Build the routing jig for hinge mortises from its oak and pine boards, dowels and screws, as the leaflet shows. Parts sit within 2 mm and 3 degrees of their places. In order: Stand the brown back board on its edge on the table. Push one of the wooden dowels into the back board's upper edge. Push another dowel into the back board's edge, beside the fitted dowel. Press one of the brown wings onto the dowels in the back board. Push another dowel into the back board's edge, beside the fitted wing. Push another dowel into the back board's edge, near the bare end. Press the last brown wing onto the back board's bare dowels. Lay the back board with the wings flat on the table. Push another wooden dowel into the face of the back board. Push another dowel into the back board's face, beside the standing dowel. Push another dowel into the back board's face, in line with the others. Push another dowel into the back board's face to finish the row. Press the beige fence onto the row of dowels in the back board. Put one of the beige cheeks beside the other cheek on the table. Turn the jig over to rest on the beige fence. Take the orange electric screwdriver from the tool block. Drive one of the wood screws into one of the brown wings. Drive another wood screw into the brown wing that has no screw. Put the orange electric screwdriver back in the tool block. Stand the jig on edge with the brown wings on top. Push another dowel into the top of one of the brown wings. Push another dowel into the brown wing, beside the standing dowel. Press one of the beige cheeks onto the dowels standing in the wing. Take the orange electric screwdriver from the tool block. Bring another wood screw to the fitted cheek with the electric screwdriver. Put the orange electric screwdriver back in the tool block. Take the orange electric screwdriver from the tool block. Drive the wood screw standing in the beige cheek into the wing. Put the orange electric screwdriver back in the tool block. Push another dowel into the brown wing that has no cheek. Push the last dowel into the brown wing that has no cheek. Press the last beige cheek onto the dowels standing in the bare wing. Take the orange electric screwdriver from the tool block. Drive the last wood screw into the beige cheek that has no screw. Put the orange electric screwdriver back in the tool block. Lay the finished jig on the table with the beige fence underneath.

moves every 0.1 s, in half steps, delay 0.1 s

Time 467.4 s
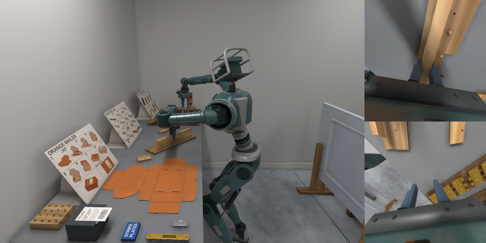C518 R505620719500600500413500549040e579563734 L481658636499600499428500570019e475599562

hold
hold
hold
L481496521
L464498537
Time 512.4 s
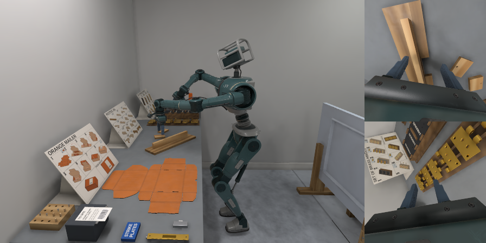C518 R480621753460571558569565468040e539558782 L460648638500600500460500592080e523588598

B500512512
B500505505
hold
hold
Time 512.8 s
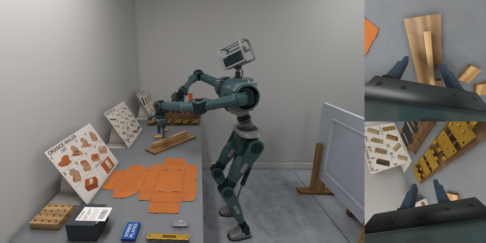C518 R477621742458571556570565471040e536558774 L462648626500600500457500590080e526588589

hold
hold
R499506470494502497500 L513496479500500500460
R499514441486504494500 L527492455
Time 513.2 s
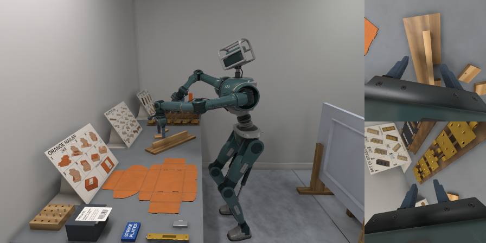C518 R478621743458571556570565471040e536558774 L462648627500600500457500590080e526588589

R498520408480504491500 L540490432
R497522392476506489500 L547490422
R497526384475506488500e449504432 L552486415
R497526384475506488500e454506431 L553486414
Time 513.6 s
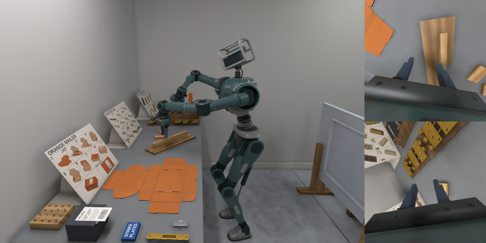C518 R477625726464580548573556460040e528559764 L469646615499600500457500590051e532587573

R497526384475506488500e459512434 L553486411
R497524384473508487500e462518431 L553488411
R499524383475508485500 L555486412
R499524383476508487500 L553486414
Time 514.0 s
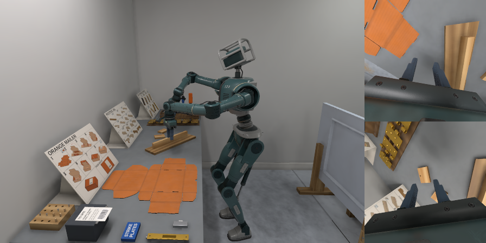C518 R477631701475591534575541447040e519561750 L481643596499600500457500590040e544586555

R497524381476506487500 L553486411
R497524381476506487500 L552486412
R499524383475508485500 L549488421
R499528385475508485500 L543490429
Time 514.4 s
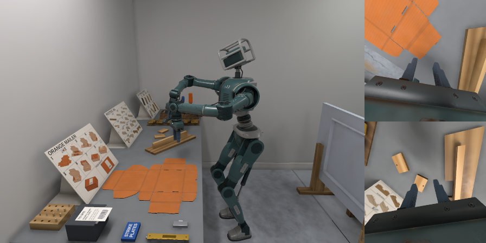C518 R477635676486597519575523438040e513567734 L492640578499600500457500590040e558584542

R498540405476508487500 L535492444
R499556426480506488500 L527492458
R500560459486504491500 L515496478
R500552483490502496500
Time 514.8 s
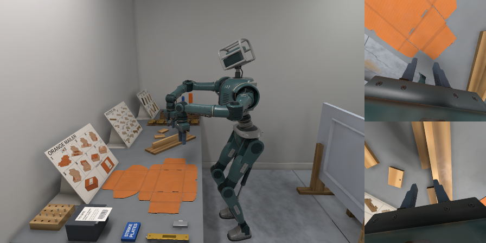C518 R477644656498600504572504431040e511576720 L500638566500600500457500590040e569583536

R500532497
L500500500
hold
hold
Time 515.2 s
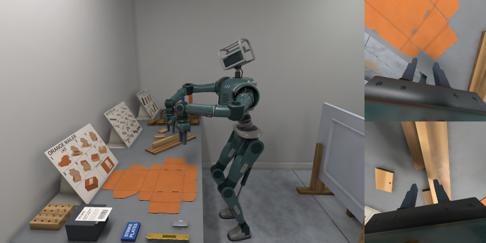C518 R477651654500600500572500430040e511581719 L501638565500600500457500590040e570583536

hold
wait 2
R500500503
hold
hold
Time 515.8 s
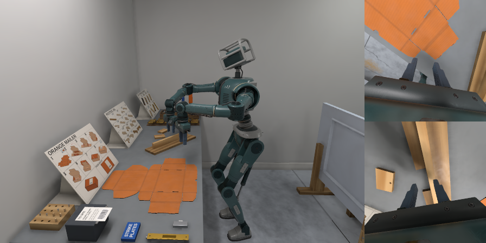C518 R477651654500600500572500430040e511581719 L501638565500600500457500590040e570583536

hold
R510514490
R519530482500502497500
R520546481
R513552488
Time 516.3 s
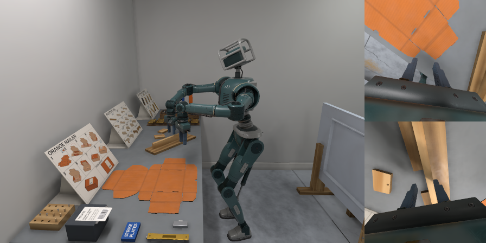C518 R479654652501600500571500430040e511583718 L501638565500600500457500590040e570583536

R507548496
R503538497
R500522500
hold
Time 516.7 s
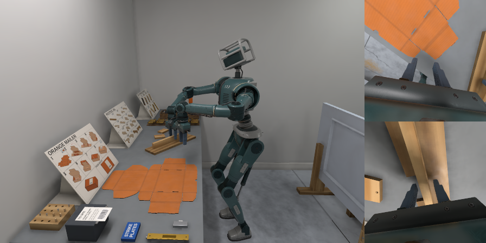C518 R481663651501600500571499430040e511588716 L501638565500600500457500590040e570583536

hold
R500498500500500500460
hold
hold
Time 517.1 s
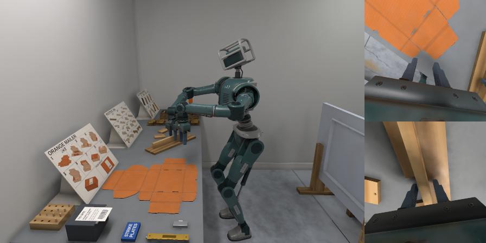C518 R481665651501600500571499430034e511588716 L501638565500600500457500590040e570583536

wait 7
R501500499
hold
hold
R501476499
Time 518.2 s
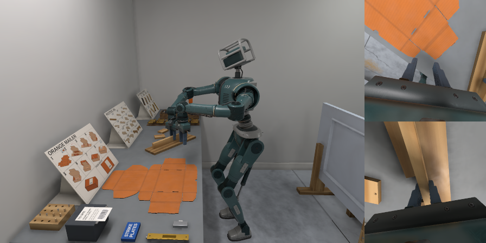C518 R481664651501600500571499430019e511588716 L501638565500600500457500590040e570583536

R501450499
R497436497
R499440499
R500464500
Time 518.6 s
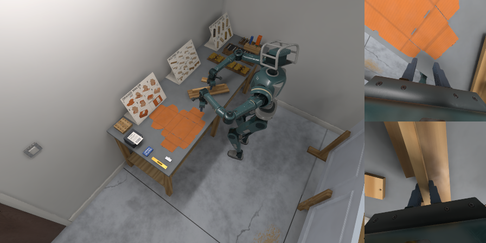C555 R581888618501600500522499402019e642815658 L551869536500600500513500599040e594814474

hold
R500496500 L500500500
hold
hold
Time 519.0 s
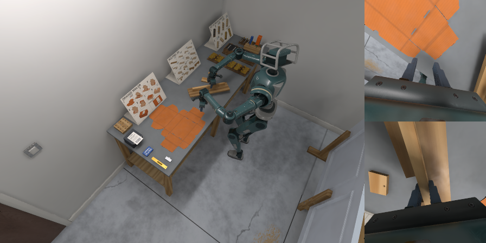C555 R581884618501600500522499402019e642813658 L551869536500600500513500599040e593814474

hold
R500496500500500502500 B500498498
B500493494
B500486488
R501496502 B499478481
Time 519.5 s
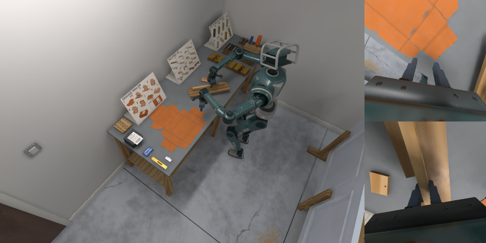C555 R582884620501600500521500402019e643813660 L551869537500600500514500599040e593814475

B499472476
B499468472
B499467471
B498467471
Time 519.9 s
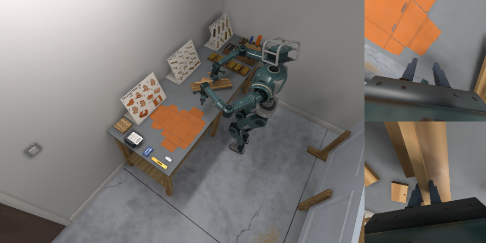C555 R591884637501600500515499401019e655813672 L555869557500600500520500598040e593814492

B498469472
B499472475
B499477480
B500484486
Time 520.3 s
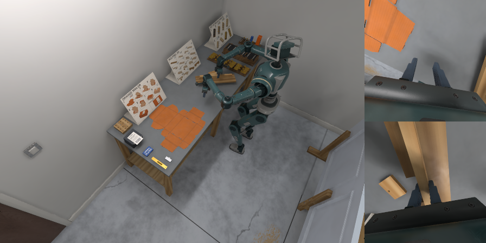C555 R603884655501600499507499400019e671813687 L561869577500600500527500596040e594814512

B500491492
hold
hold
hold
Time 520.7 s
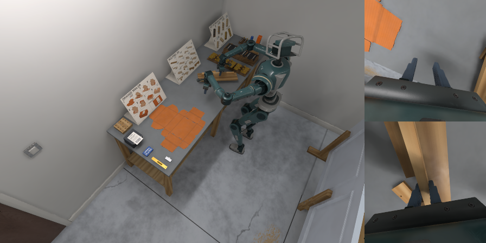C555 R609884664501600499504499400019e676813692 L564869588500600500531500595040e595814519

hold
hold
R508488502490506506500 L515492516510498494540
R516478504481514512500 L529482532522498487540
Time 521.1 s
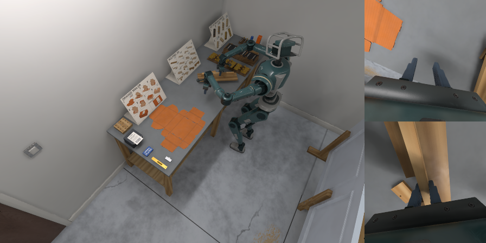C555 R609884663501600499504499400019e676813691 L564869587500600500531500595040e595814519

R527468509471522516500 L545472550532496479540
R533462510465526518500 L555466563540494473540
R536456511458528519500 L561460570545494468537
R536452511455530518500 L566456576550494465500
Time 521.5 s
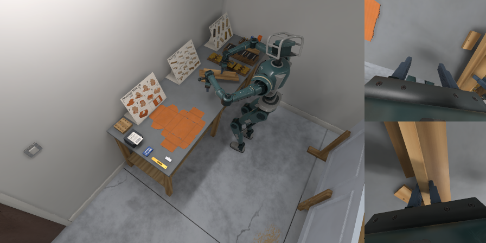C555 R614878665489598481491480402019e688814703 L573864597513597521526476593071e596815517

R538452511451530515500 L568452576550494463500
R538450511449528514500 L566452576550496463500
R538450511450526512500 L564452573548496464500
R538448513448524510500 L564450573548496462500e501518502
